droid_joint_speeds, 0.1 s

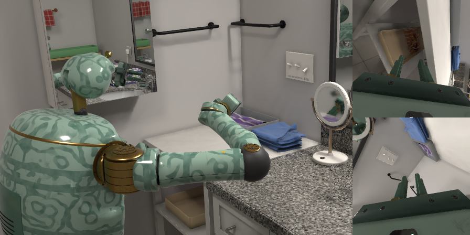R joints 102 45 -78 116 40 -57 34, 654 -91 1097, 89 44 -16, -40 52 -75, 21. L joints 16 24 -5 129 38 -84 -81, 555 271 821, 82 -6 -57, 45 -56 70, 38. Torso joints 207. Base. Camera -420 -1129 1508, 60 75 -28, 77 -63 -7

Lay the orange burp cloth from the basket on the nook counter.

[0.00, 0.00, 0.00, 0.00, 0.00, 0.00, 0.00, 0.81, -0.32, 0.22, -0.25, -0.38, -0.66, 1.02, -0.57, 0.62, 0.000, 0.000, 0.000, 0.00]
